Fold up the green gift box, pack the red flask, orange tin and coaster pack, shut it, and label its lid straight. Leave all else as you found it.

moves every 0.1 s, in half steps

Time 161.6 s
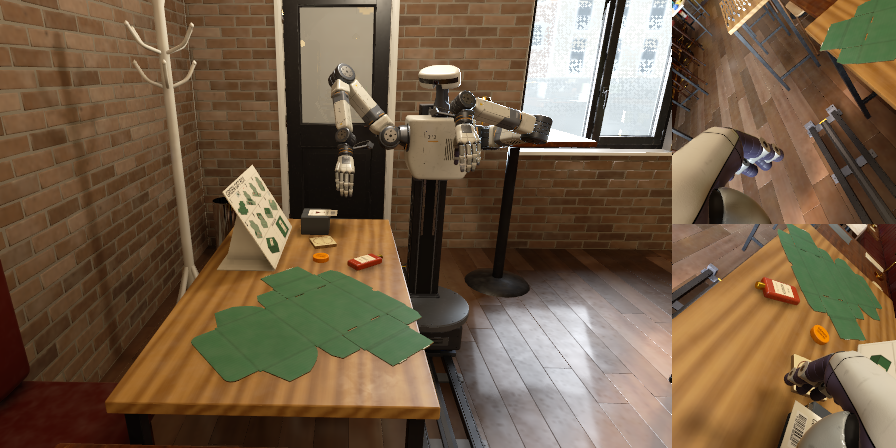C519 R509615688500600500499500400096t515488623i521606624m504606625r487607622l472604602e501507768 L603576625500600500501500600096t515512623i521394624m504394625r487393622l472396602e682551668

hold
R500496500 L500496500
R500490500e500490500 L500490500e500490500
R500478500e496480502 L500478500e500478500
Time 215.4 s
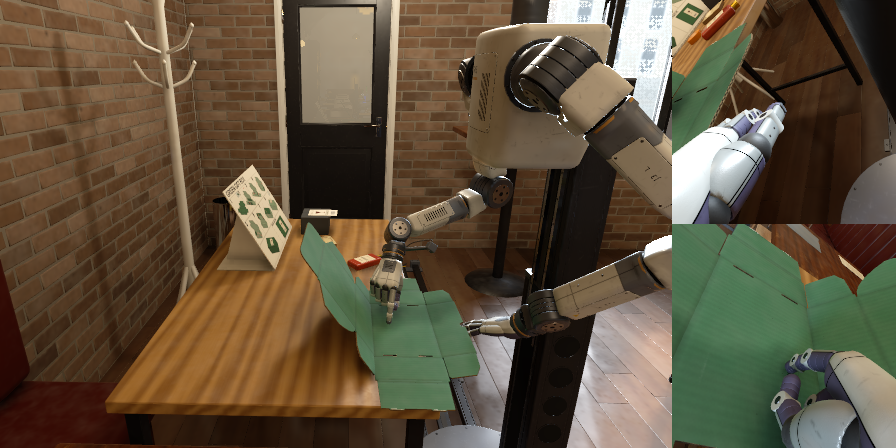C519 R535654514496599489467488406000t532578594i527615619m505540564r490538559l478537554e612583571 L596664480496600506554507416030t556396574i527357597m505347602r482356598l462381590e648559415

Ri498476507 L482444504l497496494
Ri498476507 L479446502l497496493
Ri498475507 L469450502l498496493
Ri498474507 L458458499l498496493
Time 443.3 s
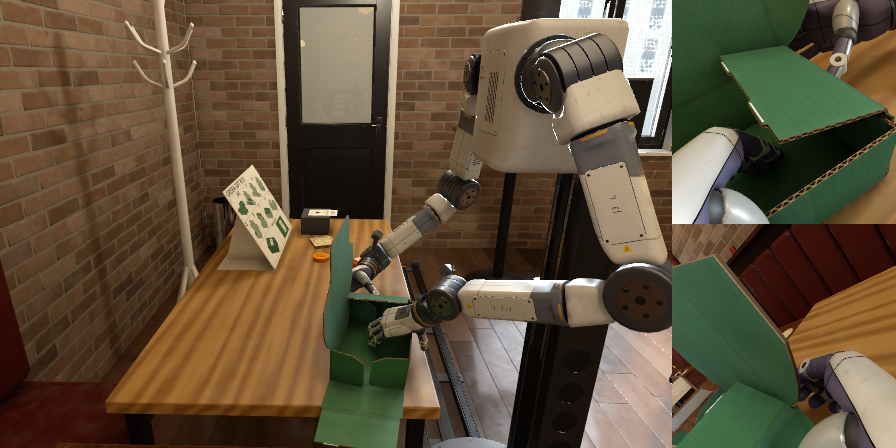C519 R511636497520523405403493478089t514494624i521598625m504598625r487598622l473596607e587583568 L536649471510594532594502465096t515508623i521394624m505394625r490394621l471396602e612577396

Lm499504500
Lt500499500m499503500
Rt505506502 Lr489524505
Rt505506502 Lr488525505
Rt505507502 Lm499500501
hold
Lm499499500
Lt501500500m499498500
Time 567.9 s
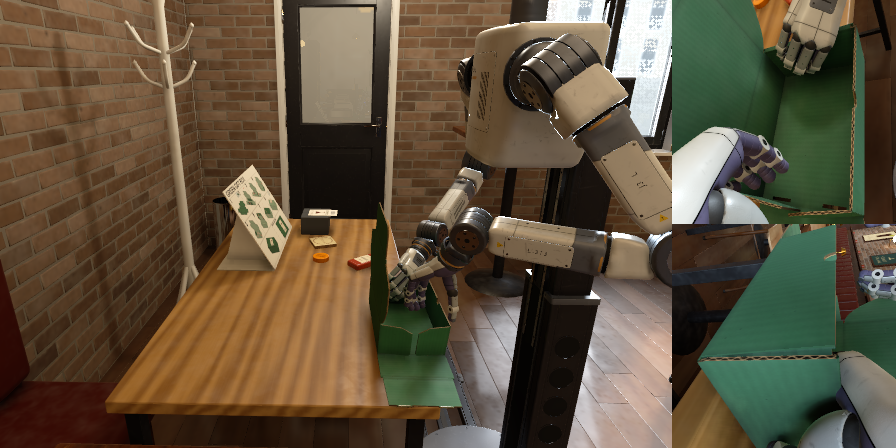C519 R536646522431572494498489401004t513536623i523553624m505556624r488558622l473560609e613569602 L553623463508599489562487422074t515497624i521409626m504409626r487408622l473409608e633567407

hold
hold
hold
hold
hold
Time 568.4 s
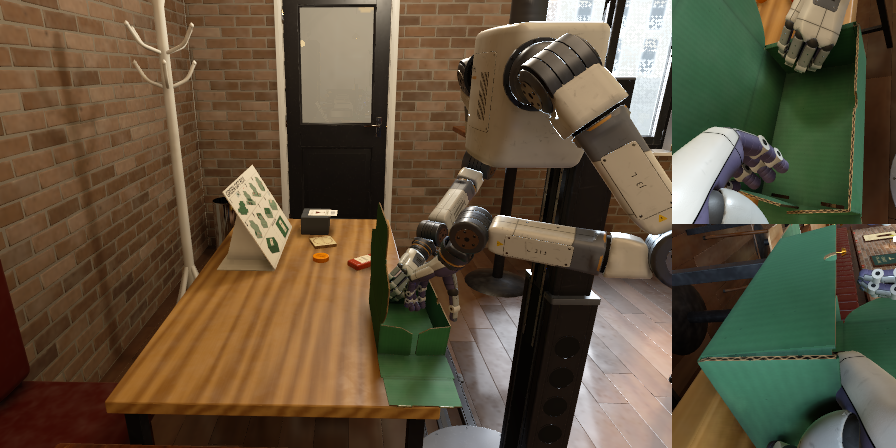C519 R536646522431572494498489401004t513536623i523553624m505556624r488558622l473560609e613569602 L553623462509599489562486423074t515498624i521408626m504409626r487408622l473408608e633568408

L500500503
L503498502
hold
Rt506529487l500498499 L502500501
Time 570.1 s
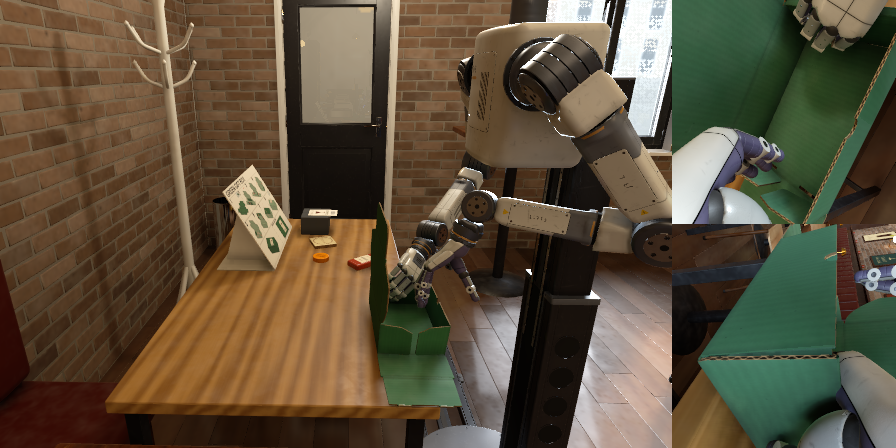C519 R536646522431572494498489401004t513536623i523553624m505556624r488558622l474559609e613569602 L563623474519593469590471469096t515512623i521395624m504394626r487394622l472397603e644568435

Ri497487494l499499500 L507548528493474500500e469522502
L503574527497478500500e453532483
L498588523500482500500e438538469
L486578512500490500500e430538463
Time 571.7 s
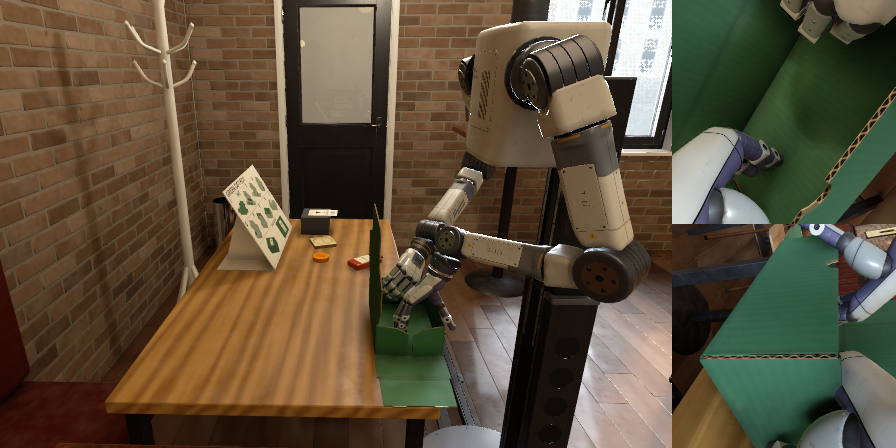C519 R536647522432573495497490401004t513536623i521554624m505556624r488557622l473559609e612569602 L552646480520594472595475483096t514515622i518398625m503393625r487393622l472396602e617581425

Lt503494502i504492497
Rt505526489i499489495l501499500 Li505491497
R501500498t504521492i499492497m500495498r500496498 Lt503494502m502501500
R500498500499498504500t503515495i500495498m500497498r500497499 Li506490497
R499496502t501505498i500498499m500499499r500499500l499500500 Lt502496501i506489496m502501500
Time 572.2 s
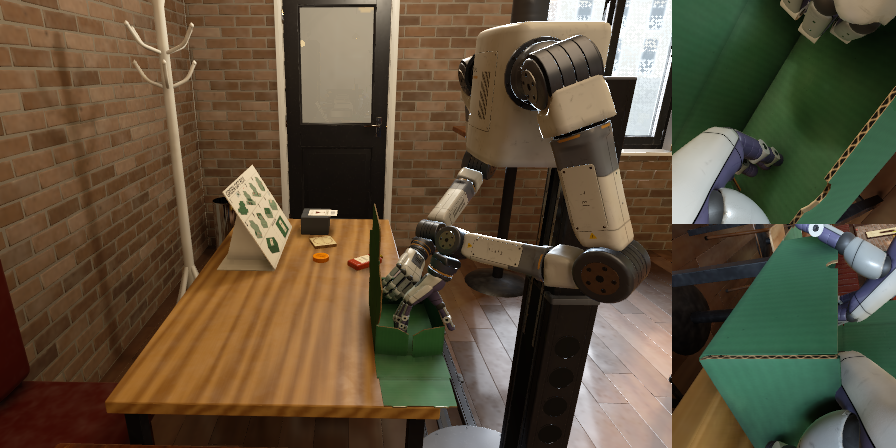C519 R536647522432574495497490401005t514535623i521554624m505556624r488557621l474559609e612569602 L552646480520594472595475483096t515512623i518398625m504393625r487393622l472396602e617581425

R497494500t500499500i500501500m500501500r500501500l499501500 Li507489496
R496494502499498504500t499498500i500503500m500503500r500503500l500502500 Li507488496
R496490502502498501500t499500500i500501500m500502500r500502500l500502500 Li508488495
R502476501508498489500t499498500i500503500m500503500r500503500l500504500 Lt501499500i509487495m500501500
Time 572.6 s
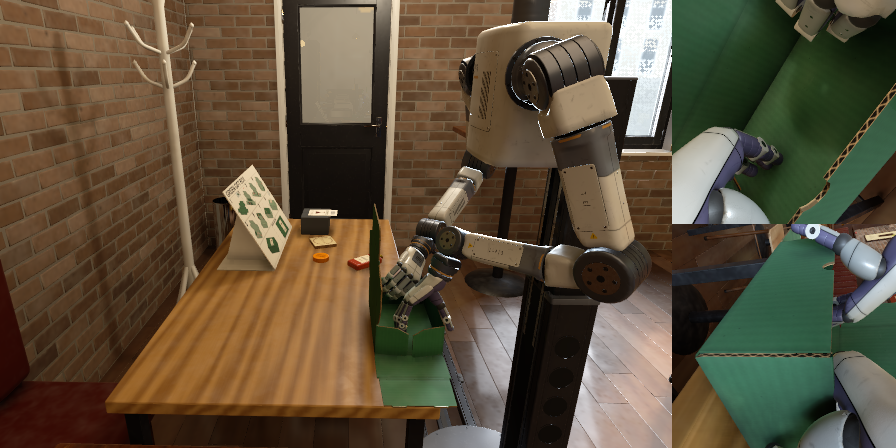C519 R536645523431573494498490400009t513533624i521557624m505558624r488560622l473561609e612568603 L553647480519594472595475483096t516509624i519397625m505394625r487393622l472396602e617581425

R508458499513498475500t500495500i500505500m500505500r500506500l499507500 Lm499500500
R513446500515498466500t501495500i500507501m500505501e495490516 L502524494t500500499i510488495
R513446500510498463500t501495500i500508501m500506501r500506500l499506500 Lt500499500
R511448498503500462500t501497501i500506501m500505501l500503500 Li510488495
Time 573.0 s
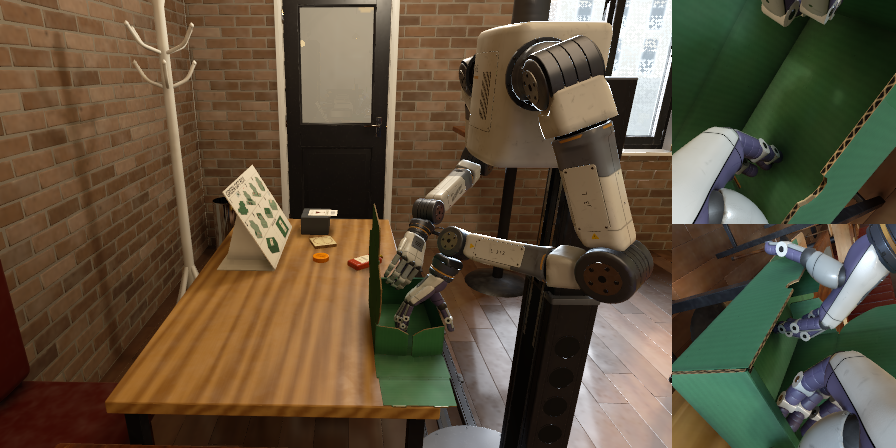C519 R540635523448586500499500400021t514528624i521564625m505564624r488566622l472568609e611566606 L553647480519594472596476483096t517508623i520394624m505394625r487393622l472396602e618581425

R509450502500500463500t501496501i500505501m499505501r500504500l500503500 Lt500501501i510489495
R507458508495504464500i500503500l500502500 Lt499502500m499500500
R503468512489510467500t501497500i500504500m500504500r500503500l500503500 Lt499503499
R499480519483518473500 Lm499500501
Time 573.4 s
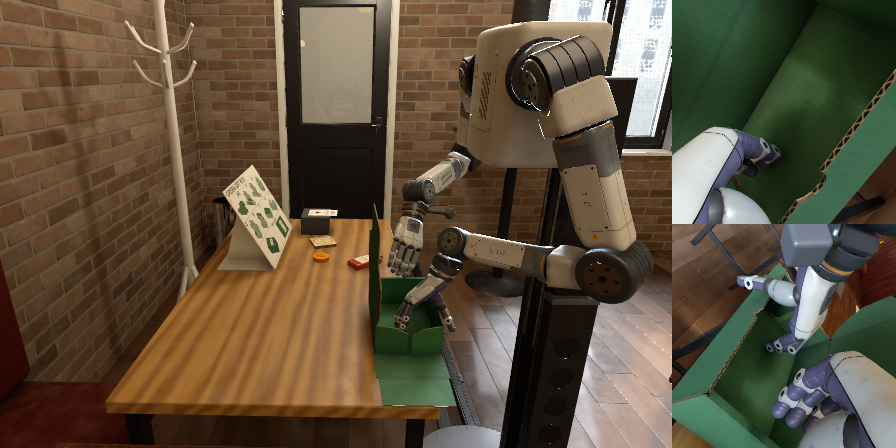C519 R543626524471596499495497400030t515524625i521569625m504569625r487570622l473572609e603563612 L553647480519594472596476483096t515511623i521394624m504394625r487393622l472396602e618581425

R497488525479522477500t500497500i500503500m500503500r500503500l500503500
R494494528478524479500i500502500 Lt500501500
R494494528478524479500t500497500i500503500m500503500r500503500l500503500
R494494528478524479500m500502500e503468527 Li510490495m500499500
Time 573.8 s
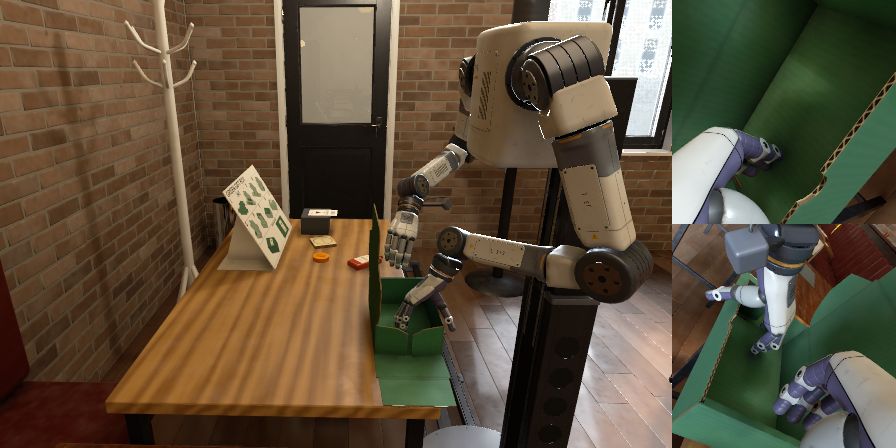C519 R544624529486598487477484404036t515521625i521572625m504572625r487573622l473575609e603557618 L553647480519594471596476484096t515513623i521394624m504394625r487393622l472396602e618581425

R494494528478522479500t500497500i500503500m500503500r500503500l500503500e501468526
R494496528478524479500
R494496528478524479500t500497500i500503500m500503500r500503500l500503500
R497494528478522479500 Lm500498500
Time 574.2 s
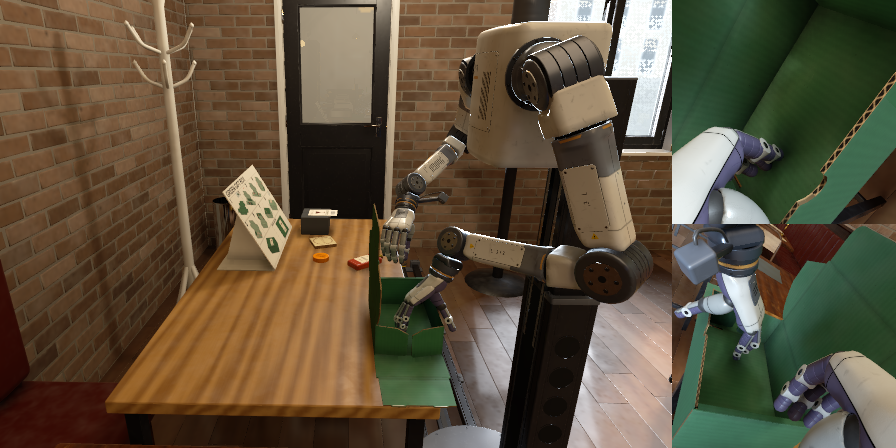C519 R544622534497596473458474413042t515519625i521575626m504575625r487576622l473578609e603550623 L553647480519594471596476484096t515513623i521394624m504394625r487393622l472396602e618581425

R496494529479524477500t500498500l500502500 Lt500499500
R490496527479524477500m500501500
R485500524478524479500
R481500523477524478500
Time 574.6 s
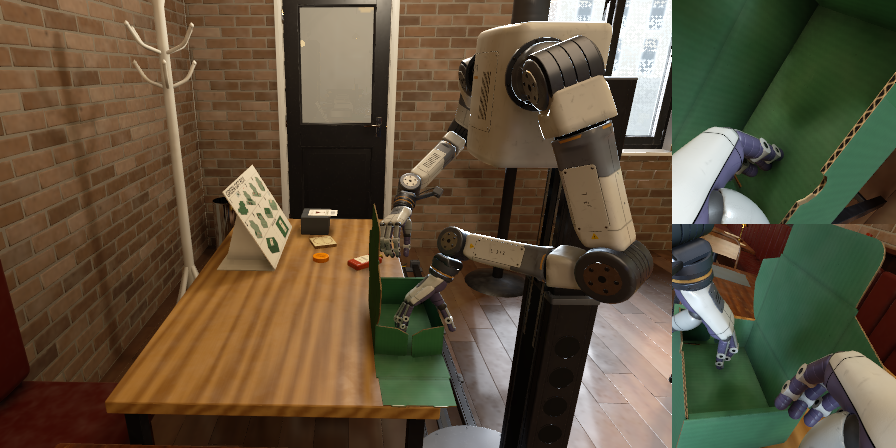C519 R543621539506591458440470426045t515517624i521577626m504577625r487577622l473580609e605546626 L553647480519594471596476484096t515512623i521394624m504394625r487393622l472396602e618581425

R479502522477524478500 Li509491496
R478502523478524479500
R479502522478522479500
R478502523478522479500 Lm499497500
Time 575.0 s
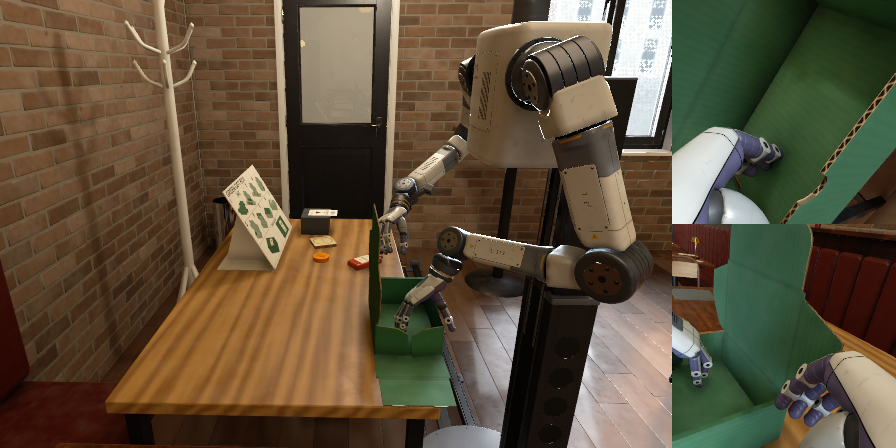C519 R540621543511581443424470443045t515517624i521577626m504577625r487577622l473580609e611549622 L553647480519594472596476484096t515512623i521394624m504394625r487393622l472396602e618581425

R479502522478524479500
R479502522479524477500
R479502522479524477500
R479504522478524479500
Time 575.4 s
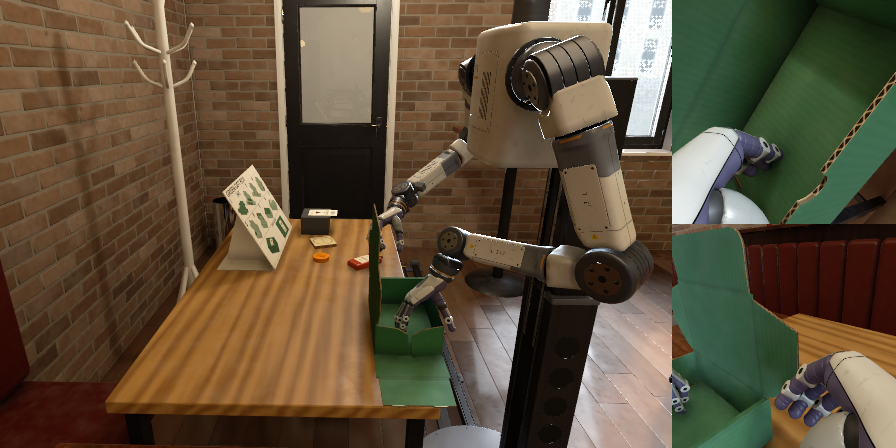C519 R536620547512569429411475461045t515517624i521577626m504577625r487577622l473580609e614552620 L553647480519594472596476484096t515512623i521394624m504394625r487393622l472396602e618581425

R481504523478524479500
R481504523478524479500
R479502522478524479500 Li509492497
R480502520478522479500 Lm500498500
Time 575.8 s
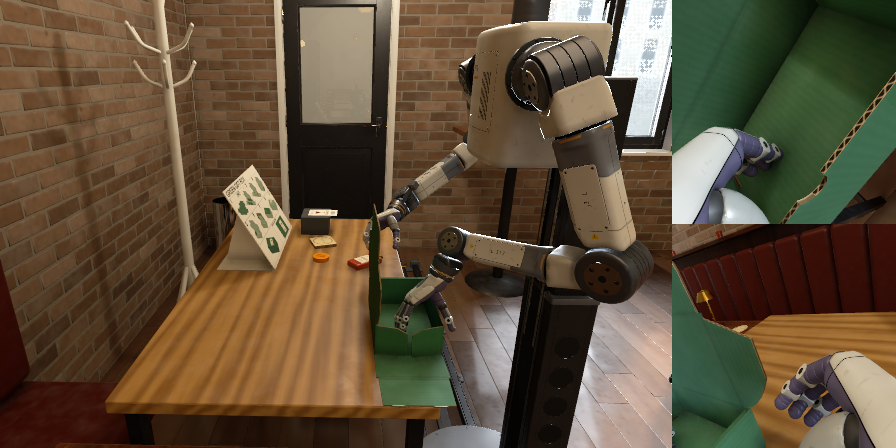C519 R533620551507556417403485481045t515517624i521577626m504577625r487577622l473580609e616554617 L553647480519594472596476484096t515512623i521393624m503393625r487393622l472396602e618581425

R479502522477522478500
R479504522478524479500e514514481 Lm501501500
R475504517480522480500e515522474
R452510492488514486500e487534473
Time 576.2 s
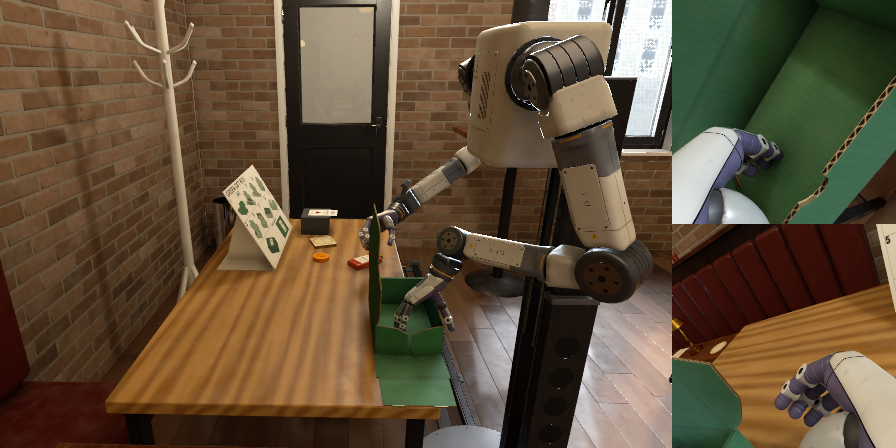C519 R529620555500541409400498499045t515517624i521577626m504577625r487577622l473580609e619557613 L553647480518594472596476484096t515512623i521394624m504393625r487393622l472396602e618581425

R422512465 Lm500501500
R408516447 Li509493497
R418516437 Li509494498
R447516421
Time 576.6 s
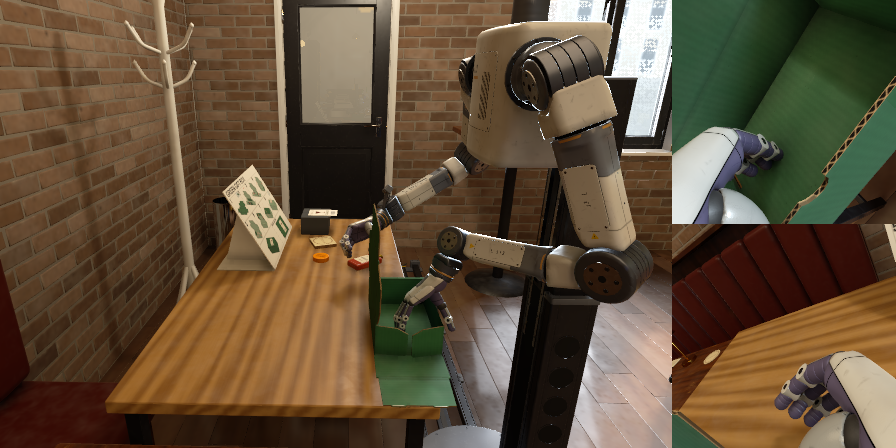C519 R513622545499539408400500501045t515517624i521577626m504577625r487577622l473580609e606566608 L552647480518594472596476484096t515512623i521394624m504393625r487393622l472396602e618581425

R475512412
R491508441
R495504479
hold
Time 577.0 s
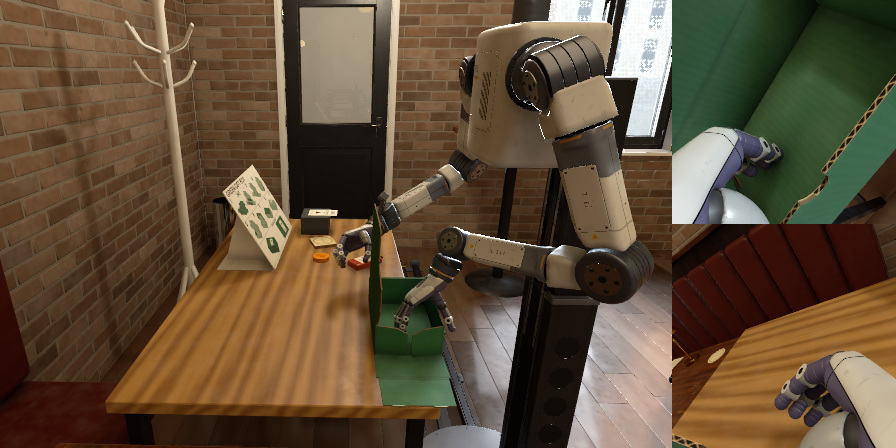C519 R510624533499539408400500501045t514517624i521577626m504577625r487577622l473580609e603570603 L553647480519594472596476484096t515512623i521394624m504393625r487393622l472396602e618581425

Rt501499500 Li508493497
hold
hold
R494502501 Lm500501500
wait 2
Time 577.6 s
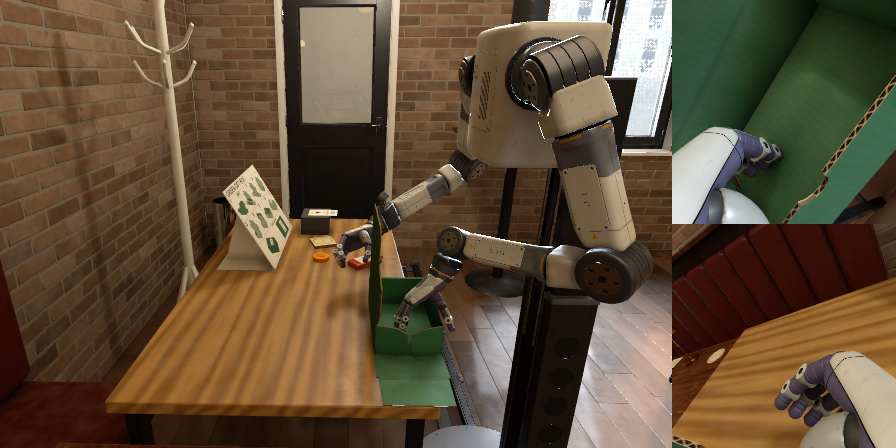C519 R510624533499539408400500501045t515517624i521577626m504577625r487577622l473580609e603570603 L553647480519594472596476484096t515512623i521394624m504394625r487393622l472396602e618581425

Rt501499500
hold
Li508493497
hold
Rt501498500
Lm500499500
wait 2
R514502501
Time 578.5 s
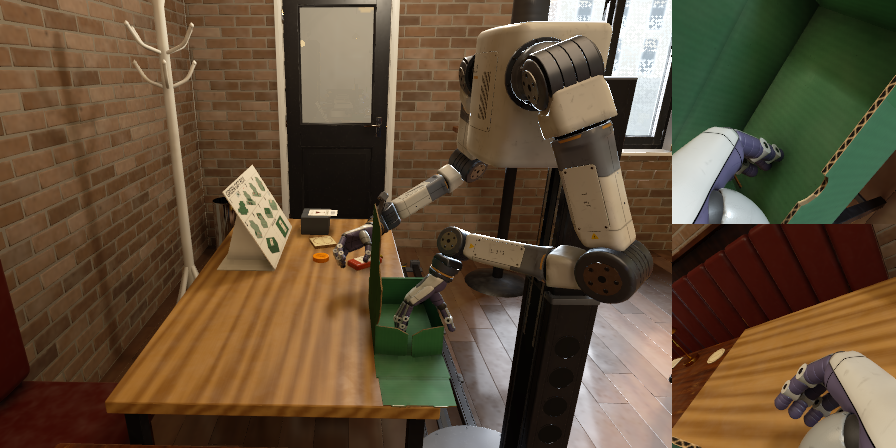C519 R511624533499539408400500501046t515516624i521577626m504577625r487577622l473580609e603570603 L553647480519594472596476484096t515512623i521394624m504394625r487393622l472396602e618581425

R533502502e530488507
R543502499
R543502492
R539502481t500498500
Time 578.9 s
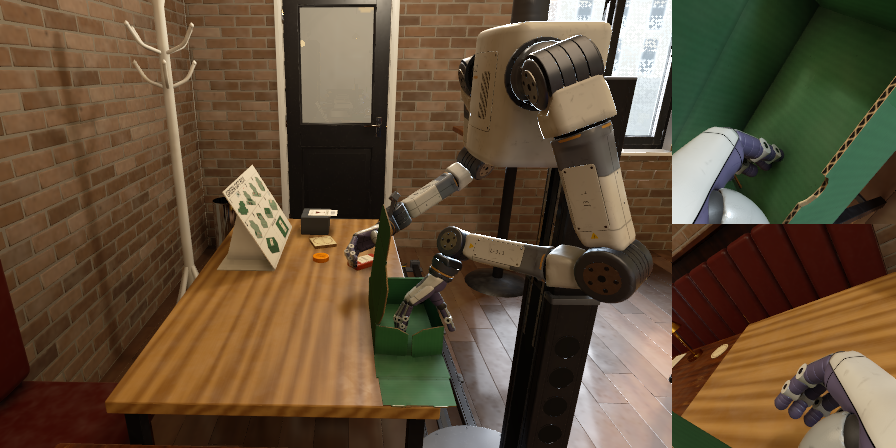C519 R520624533499540408400500501042t515520624i521577626m504577625r487577622l473580609e610568604 L553647480519594472596476484096t515512623i521395624m504394625r487393622l472396602e618581425

R532502474t500495500
R520502463
R511502456i500499500m500499500r500499500l500499500
R500502453
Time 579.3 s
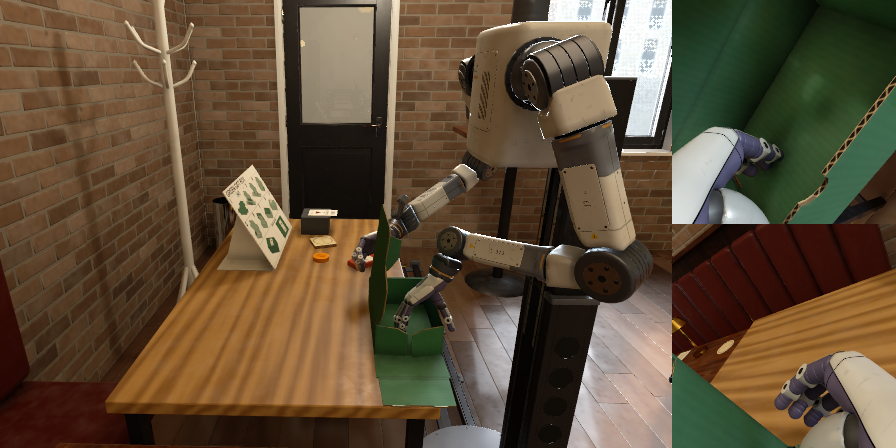C519 R524624525499539408400500501043t514519624i521577626m504577625r487577622l473579609e613569602 L553647480519594472596476484096t515512623i521394624m504394625r487393622l472396602e618581425

R493502455t501499501i500496500m500496500r500497500l500496500 Li507493497
R491502466t501504501i500498500m500499500r500497500
R491502476t501510499i500496499m500499499r500495500l500495500
R493502482t502515498i500494499m500497499
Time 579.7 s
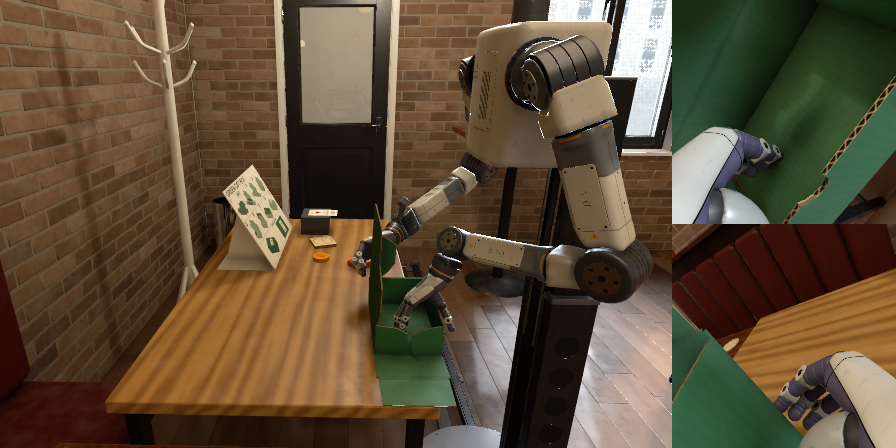C519 R523624519499539408400500501036t515522624i521573625m504575625r487573622l473575609e611571600 L553647480519594472596476484096t515512623i521395624m504394625r487393622l472396602e618581425

R492502484t501510498i500495499r500496500l500496500
R492502484t500503500i500498500m500498500r500497500l500497500
R494502485t500501500i500499500m500498500r500496500l500496500
R492502487
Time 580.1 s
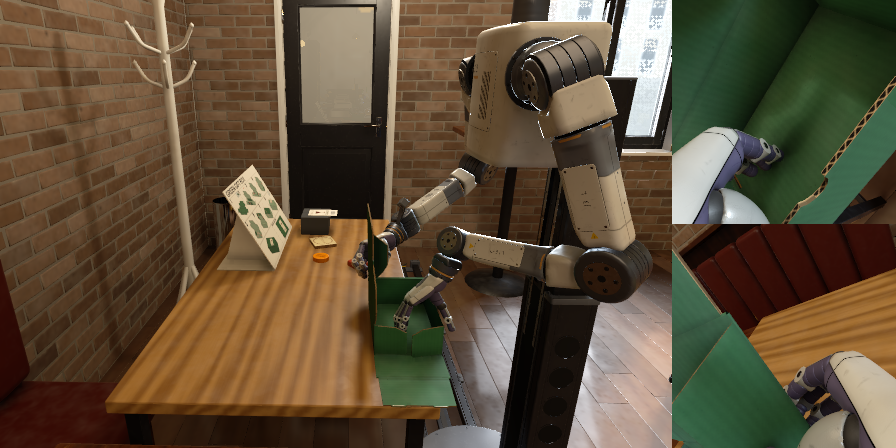C519 R523624516499539408400500501026t515528623i521569625m504571624r487568622l473570609e610572599 L553647480519594472596476484096t515512623i521395624m504394625r487393622l472396602e618581425

R491502488i500498500r500497500l500497500 Li507492497
R492504491t501502500m500499500e490502503
R492504491
R490502493i500499500m500499500r500499500
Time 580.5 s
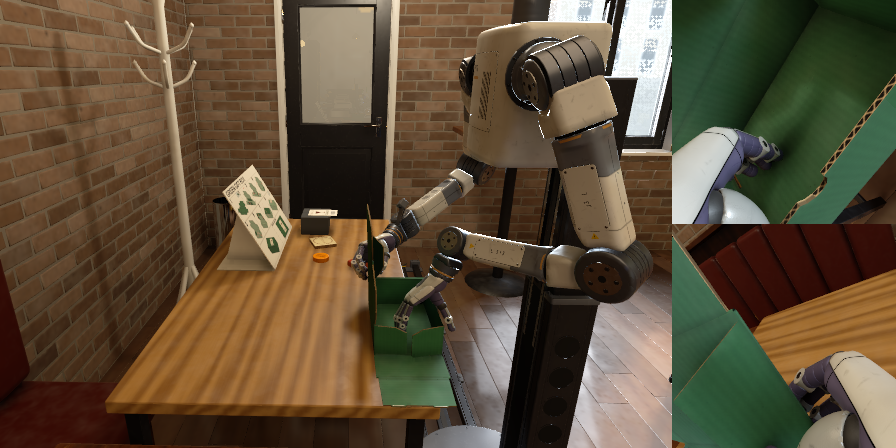C519 R522624514499539408400500501024t515529623i521567625m504570624r487566622l473568609e608572599 L553647480519594472596476484096t515512623i521394624m504393625r487393622l472396602e618581425

R490502493t500502500i500499500m500499500l500499500 Li508493497
Ri500499500m500498500r500499500
R494502495t501502500i500499500r500499500l499498500
Rt501502500i500499500r500499500 Lm500501500
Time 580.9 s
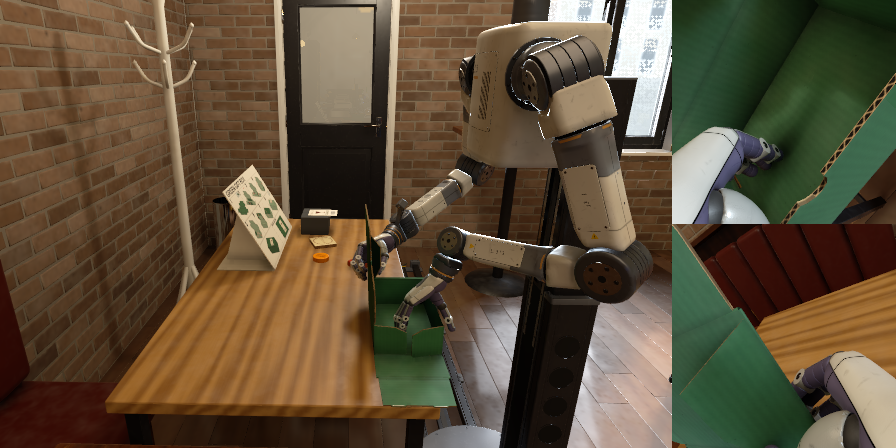C519 R521624514499539408400500501022t515530623i521566625m504568624r488565622l472567609e607572599 L553647480519594472596476484096t515512623i521394624m504393625r487393622l472396602e618581425

R492502497t501502500i500499500r500499500 Li508493497
Rt501503500i500499500m500499501r500499500l500499500
Ri500499500r500499500
Ri500498500m500498500r500498500l500498500 Li508493497
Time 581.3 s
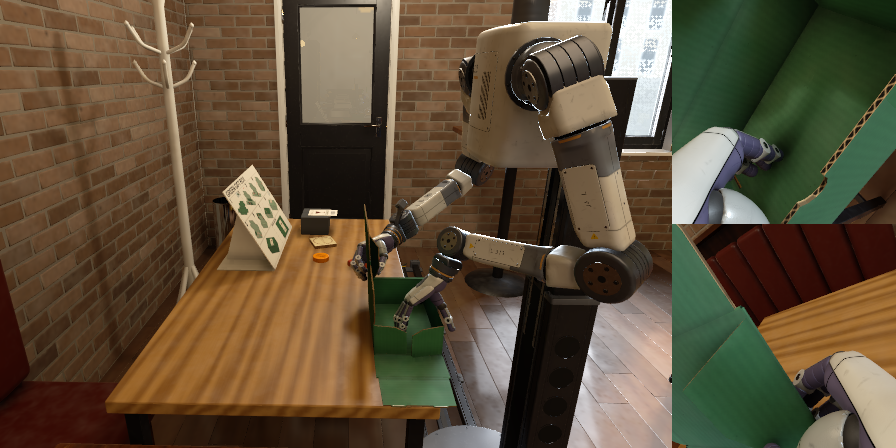C519 R521624513499539408400500501019t515532623i521565625m504567625r488564622l472566609e607573599 L553647480519594472596476484096t515512623i521394624m504394625r487393622l472396602e618581425

Rt500503500
Ri500498500m500498500r500498500l500498500
Rt501505499i500497500m500498500 Lm500500501
Rt501503499i500498500r500498500l500498500
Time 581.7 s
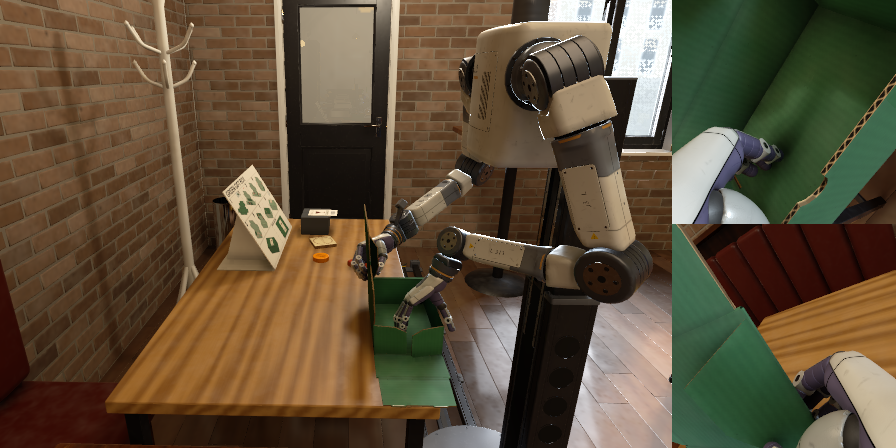C519 R521624513499539408400500501016t515533623i521564625m504565625r488562622l472563609e607573599 L553647480519594472596476484096t515512623i521394624m504394625r487393622l472396602e618581425

Rt501503499i500497499
Rt501504499i500497499m500499500r500498499
Rt501506499i500496499m500498500r500498499
hold
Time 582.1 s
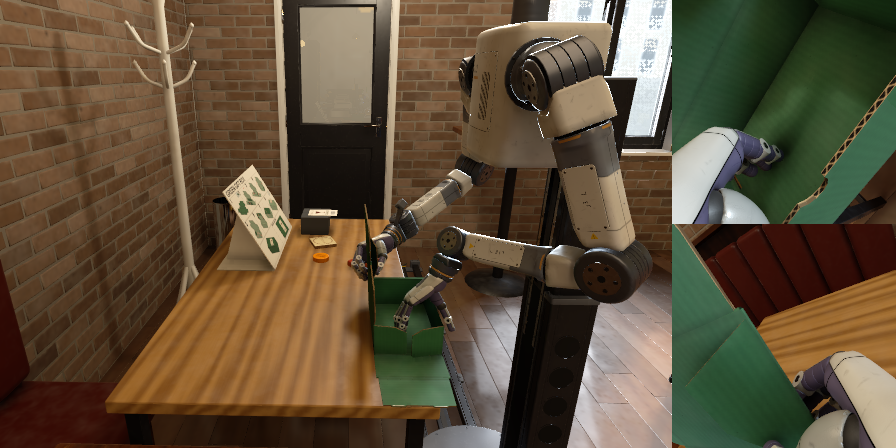C519 R521624513499539408400500501013t515534623i521562625m504563625r487561621l472562609e607573599 L552647480519594471596476484096t515512623i521395624m504394625r487393622l472396602e618581425

Rt501506498r500499500l500499500
Rt500506498i500496499m500498499l500498500
Li509492496
Rm500499500r500498499
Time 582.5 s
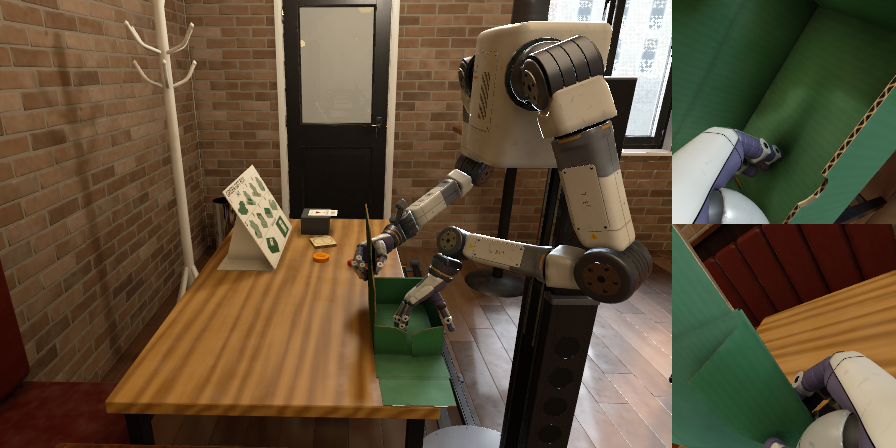C519 R521624513499539408400500501010t515536623i521561624m504562624r487560622l472560609e607573599 L552647480519594471596476484096t515512623i521395624m504394625r487393622l472396602e618581425

Rt500504499
hold
Li508491495
Rt500505499i500496499m500499500 Li508490495m499499500
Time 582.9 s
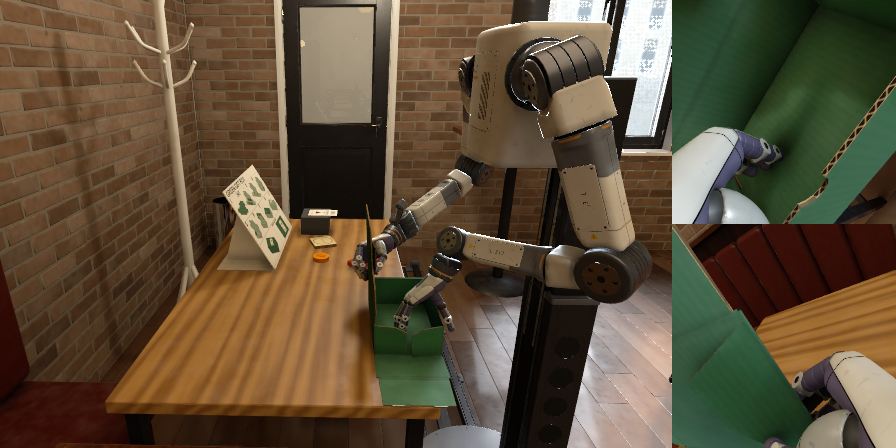C519 R521624513499539408400500501010t515536623i521561624m504562625r487560621l472560609e607573599 L552647480519594471596476484096t515512623i521395624m504394625r487393622l472396602e618581425

hold
Rl500499500 Li509489495
Rm500499500 Lm499499500
Li509489494
Rl500499500 Li509489494
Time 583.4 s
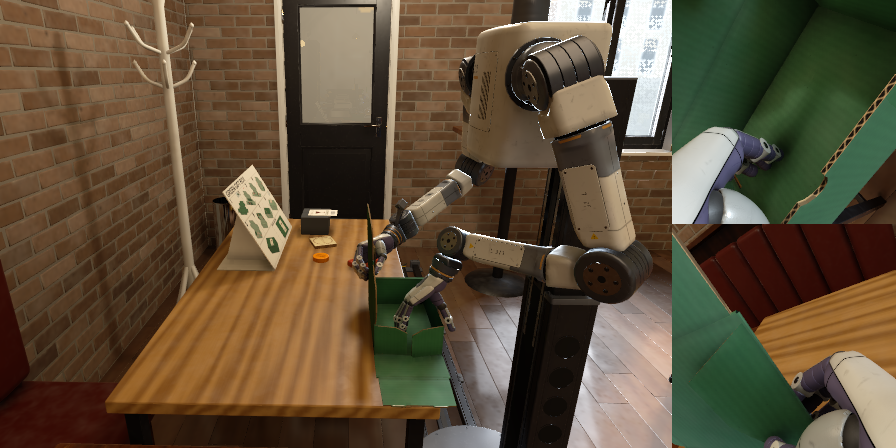C519 R521624513499539408400500501008t515537623i521560624m504561625r487560621l472559609e607573599 L553647480519594471596476484096t515512623i521394624m504393625r487393622l472396602e618581425

Rt501509497i499494499m500498499 Lm500499500
R498502503t502516494i499490497m500496498r501498500 Li509488494
R500502507t501513496i499492498m500497499r500499500
R498502509t500506498i500494498m500498500l500499500
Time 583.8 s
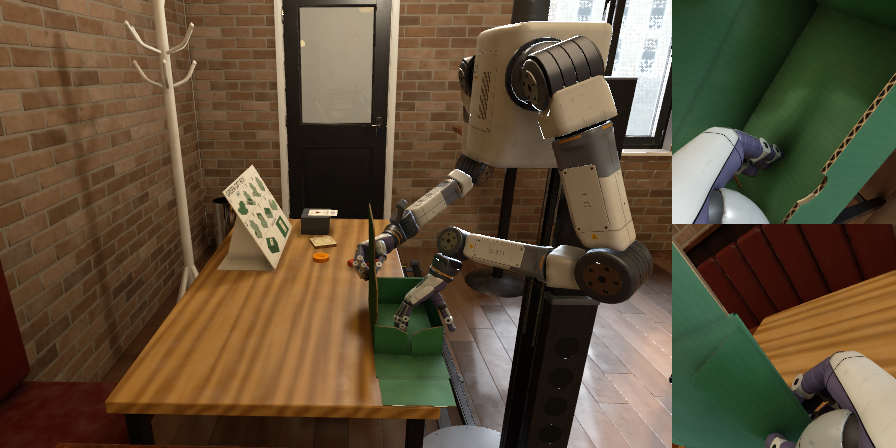C519 R521624513499539408400500501004t516540622i521559625m504559624r488559621l472559609e607573599 L553647480519594472596476484096t515512623i521393624m504393625r487393622l472396602e618581425

R500502510t500503499i500496499m500499500 Lm500500501
R500502510t500501500i500499500m500500499l500499500 Lm500501501
R499502512t500499500i500501500m500501500r500501500l500501500 Li507490494
R499502512t500498500i500503500m500503500r500503500l500502500 Lm500501501
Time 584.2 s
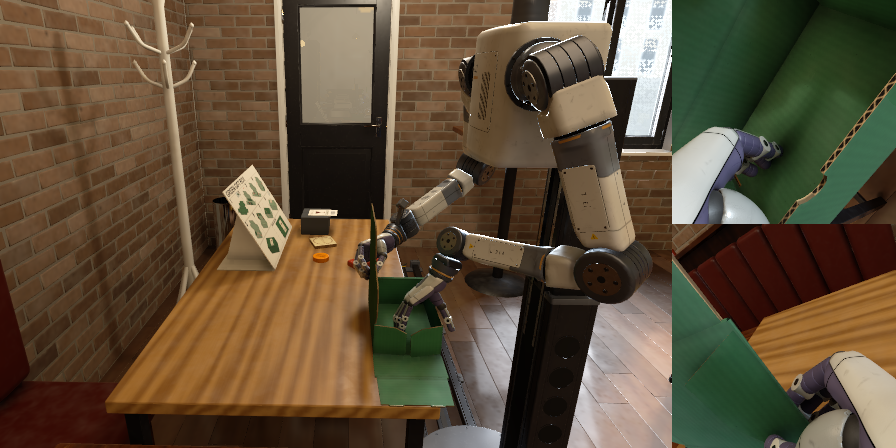C519 R522624515499539408400500501007t515538623i521560625m504560624r487560621l472559610e608572599 L552647480519594472596476483096t515512623i523391623m504392625r487393622l472396602e618581425

R500502510t500501499i500500499m500501500r500501500l500501500 Li506491495m500502501
R498502509t500500499i500501500m500502500r500502500l500502500 Li506491495
R499502522t500493500i500507500m500507500r500508500l500508500 Li506491495
R501502553t500490500i500509500m500509500r500509500 Li506492496m500502502
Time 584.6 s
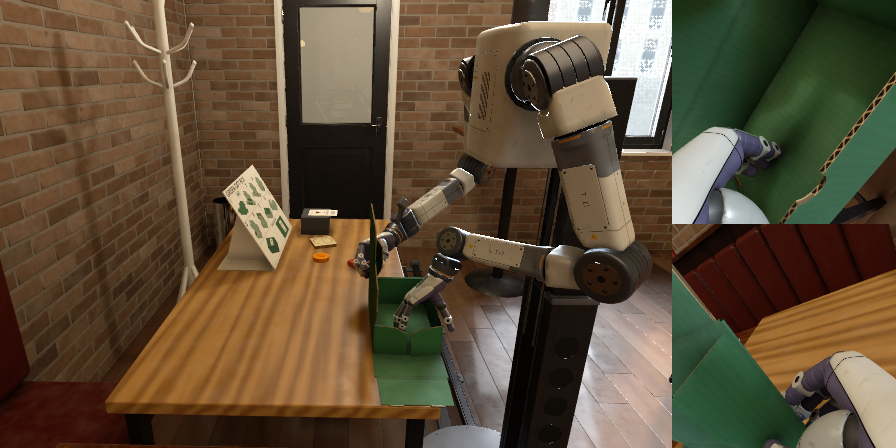C519 R522624518499539408400500501015t515533623i521564625m504564625r487564621l472563610e610571600 L552647480519594471596476483096t515512623i522391623m504392625r487393622l472396602e618581425

R505498578t500487500i500510500m500509500r500509500l501509500 Li505492496
R512492581i500505500m500504500l500508499 Lm500503502
R518486573t500493501i500504501m500504501r500504500l500508499e529466531 L508518496
R523482557503498502500t500497501i500502500 L515510496i504493496m501502501
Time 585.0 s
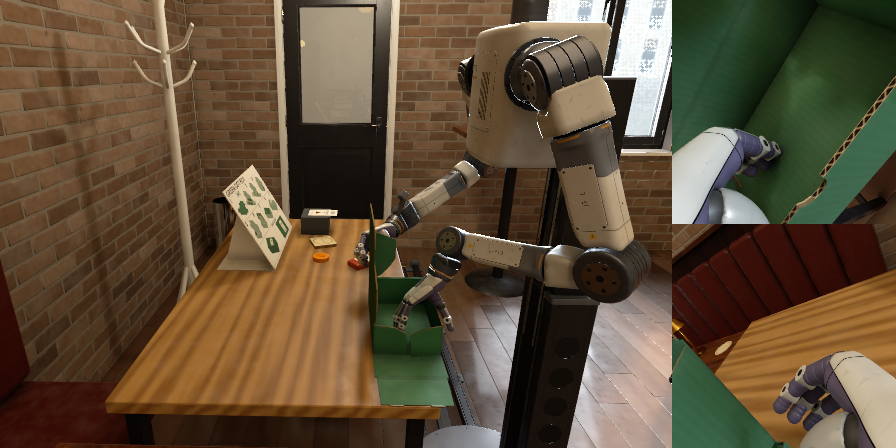C519 R525622534499540408400500501037t515521624i521573625m504573625r487573622l473574609e616566605 L552647480519594471596476483096t515512623i523390622m503393625r487393622l472396602e617581425

R523482542509492504500t500498501r500502500l500503500 L522496497497502488500
R525490521516484509500 L528482499498504489500i501497498
R524496505520478513500 L527460497499504492500i500498499m501502501
R524498498524474515500 L526434492499508494500i496504501m500499499
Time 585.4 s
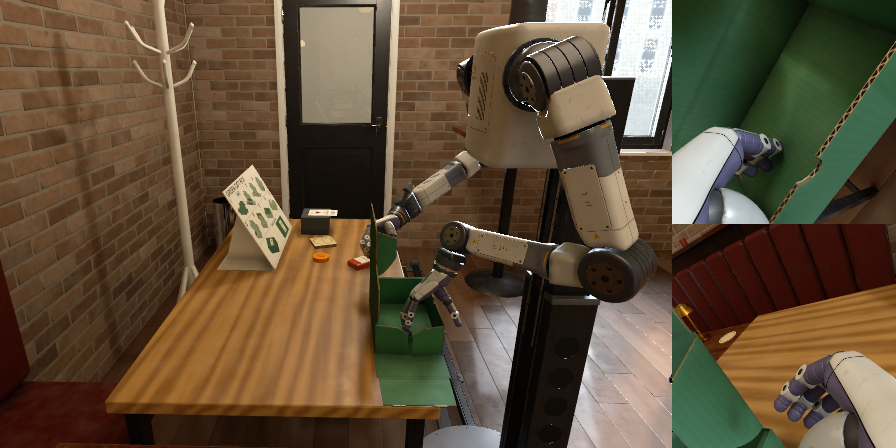C519 R531620539505549413401495491041t515519625i521574625m504575626r487575622l473577609e617559612 L557642480522593470594471482096t515512623i525388622m504395626r487393622l472396602e620580425

R521498498525474513500i500501500m500501500r500501500l500501500 L521416485500512497500i496505502
R520498497525474513500 L511408478498516499500i497504502e503486462
R520498497524474515500t500499500 L502420464503520500500m500499500e494482444
R522498497524476515500 L493454442514524501500e493466405
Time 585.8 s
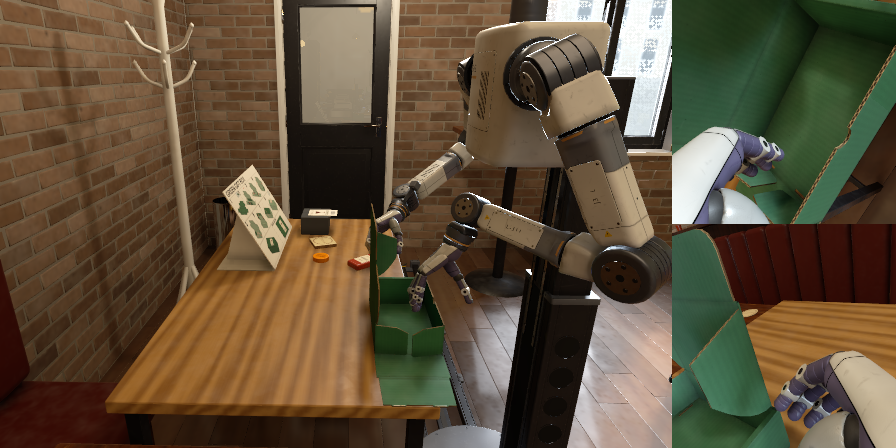C519 R535620540515565425405488471041t515519625i521575625m504575626r487576622l473578609e613553618 L560625475519593468591471471096t515512623i522394624m504394625r487393622l472396602e622577416

R524500498525476513500 L490482426523524502500e490444368
R524498495525474513500 L488492419528524503500e481422354
R522498494524474515500i500501500 L488492419528524503500e471404354
R522500497524474515500 L487492420526524502500
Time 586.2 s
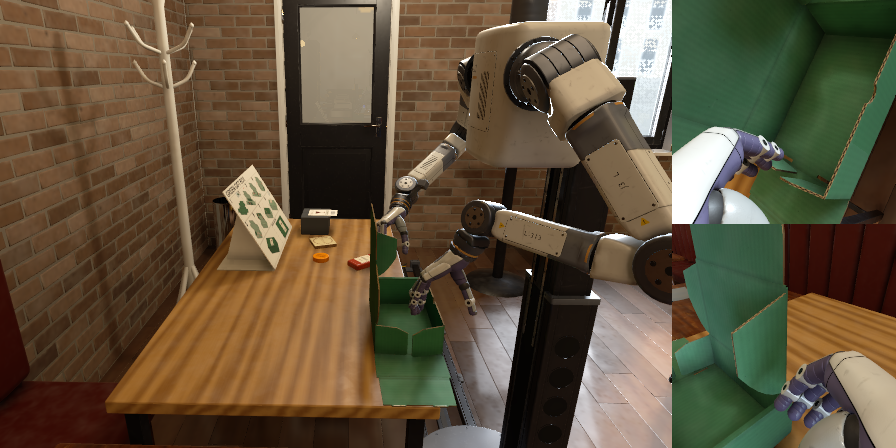C519 R541620539519579441414485451042t515518625i521575625m504575626r487576622l473578609e606546625 L557622459513598483584480450096t515512623i521394624m504394625r487393622l472396602e618561387

R524500498525476513500m500501500r500501500l500501500 L489494420520524500500
R524500498525476513500 L493500412508528496500
R525500496524474515500t500499500 L496506405499532494500
R525500496524474515500 L497508400495534494500
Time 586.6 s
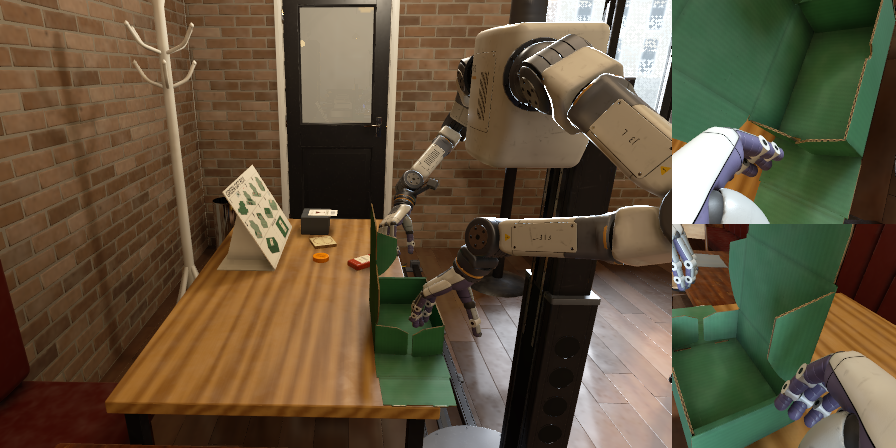C519 R546620539519590460426486434043t515518625i521576625m504576626r487577622l473579609e600541629 L556621441512599488572483433096t515512623i521394624m504394625r487393622l472396602e605536365

R525500496525474513500e499496502 L496506415495528494500
R525500496525476513500 L497504453
R524500498524476515500r500501500 L500502487498504499500
R527500497524476515500
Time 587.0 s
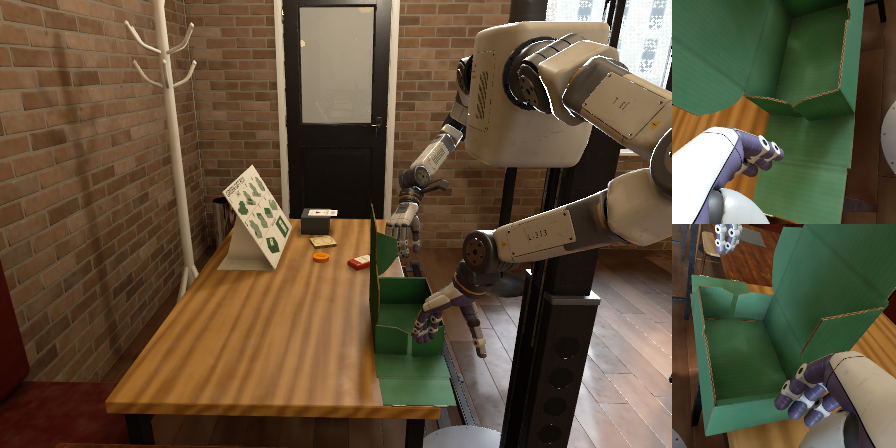C519 R551620539515597480440493420044t515517625i521576625m504576626r487577622l473579609e601541629 L555622430513598484562480425096t515512623i521394624m504394625r487393622l472396602e597523359

R527500497525474516500t500499500i500501501m500501500l500501500
R525500496526474515500
R523502489523478512500i500501500
R517506470517486510500
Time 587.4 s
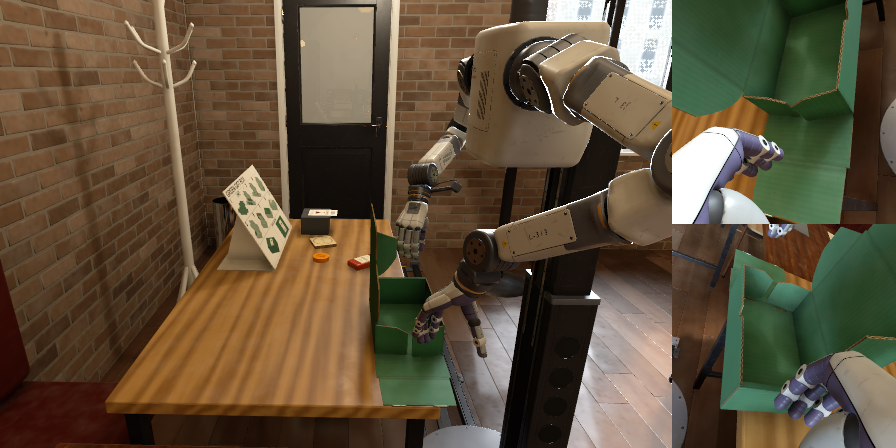C519 R556621539506600500456502410046t515516625i521577626m504577626r487577622l473580609e604545626 L555622430513598484562479425096t515512623i521394624m504394625r487393622l472396602e597523359

R510510446512496507500
R504512421506506502500
R497512406502514501500
R493514398500516500500
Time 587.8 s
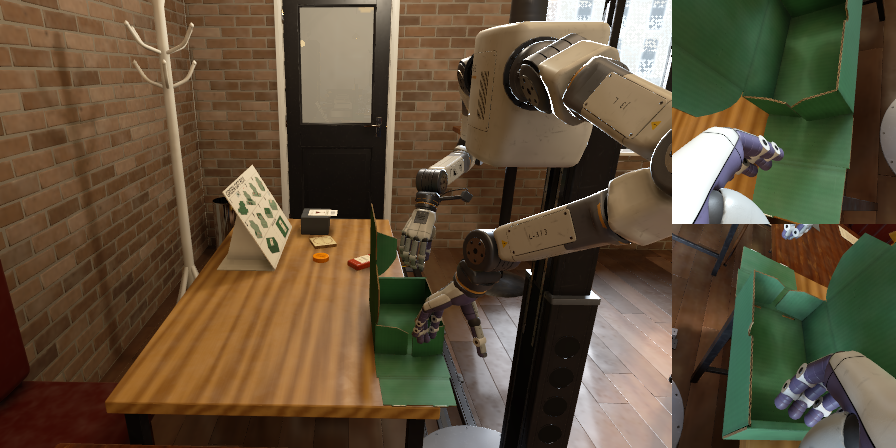C519 R557623524503600505453506412046t515516625i521577625m504577626r487577622l473580609e610562611 L555622430513598484562479425096t515512623i521394624m504394625r487393622l472396602e597523359

R490514406500520500500
R483514418500528500500
R480516430500536500500
R475518439499538502500
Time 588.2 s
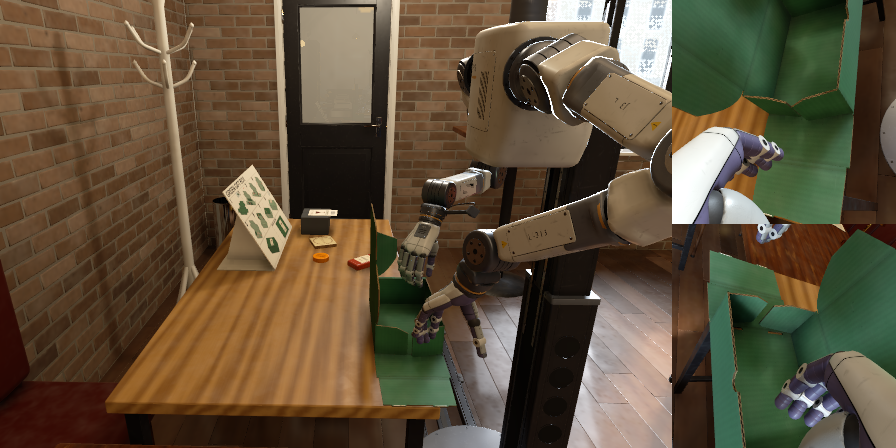C519 R554626507505600505437506423046t515516625i521577625m504577626r487577622l473580609e617575588 L555622430513598484562479425096t515512623i521394624m504394625r487393622l472396602e597523359

R477516451499532502500
R487508473502518501500
hold
hold
